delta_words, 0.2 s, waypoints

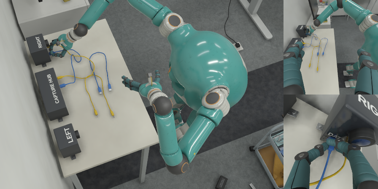R -442 1575 1114, -73 67 -15, -55 -44 71, 4, tips 0 -13 144, 12 -2 141, -12 19 147. L 38 1239 760, -33 47 82, 94 7 33, 126, tips 0 75 145, 12 -74 147, -12 -74 147. Base. Camera 1621, 3 88 48, 100 -3 0

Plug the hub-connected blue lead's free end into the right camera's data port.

R right 9 up 13 away 5 tipaway 0 open 22t500489501i500520505m500502500 L right 0 B500500500
